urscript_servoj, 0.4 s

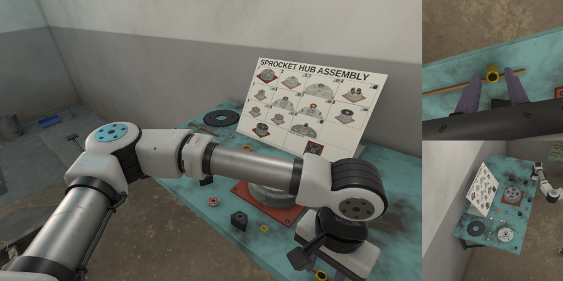R joints -65 93 91 115 88 87 116, 684 63 39, 0 1 -100, -25 97 0, 37. Torso joints 598. Base. Camera 431 -53 500, 35 76 -55, 88 -47 -9
servoj([-1.1390, 1.6276, 1.5962, 2.0029, 1.5368, 1.5255, 2.0218])
rq_move(170)
set_torso([0.598])
set_base([0.000, 0.000, 0.0000])

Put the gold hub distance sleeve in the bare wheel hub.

rq_move(251)
